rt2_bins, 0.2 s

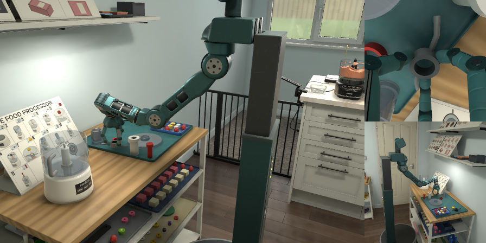R 576 -12 44, 0 0 -100, 2 100 0, 37, tips 0 -27 151, 22 13 151, -24 14 151. Base. Camera -258 1192 699, 35 -87 -35, -93 -38 2

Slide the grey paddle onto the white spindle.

0 132 142 159 127 125 146 218 128 131 126 125 126 126 131 126 125 128 128 128
